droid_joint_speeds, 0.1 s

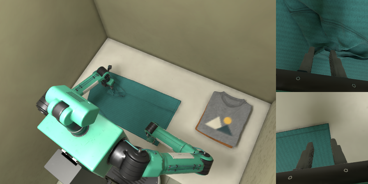R joints 39 36 -100 106 -145 69 -10, 321 -129 82, 0 0 -100, -100 -10 0, 36. L joints 2 28 -13 84 28 -81 15, 467 389 65, 0 0 -100, 10 -99 0, 32. Torso joints 923. Base. Camera 6 -495 1792, 28 35 -89, 58 -80 -13

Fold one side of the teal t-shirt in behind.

[0.00, 0.00, 0.00, 0.00, 0.00, 0.00, 0.00, 0.67, -0.08, 0.02, 0.03, 0.08, -0.01, 0.08, 0.01, 0.57, 0.000, 0.000, 0.000, 0.00]
